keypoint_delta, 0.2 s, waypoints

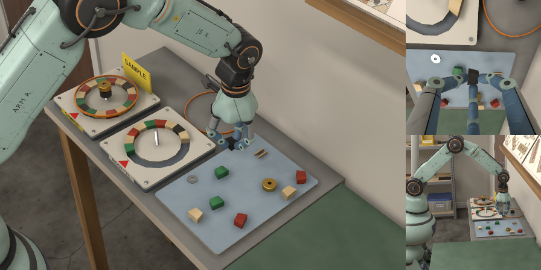R 63 921 936, 1 100 0, 98 -1 21, 16, tips 0 -19 146, 14 10 146, -11 6 143. Base. Camera 1002, 0 69 72, 100 1 0

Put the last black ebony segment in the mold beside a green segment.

R373486512498498489469502483t500503499i497494498m500500500 B500500500
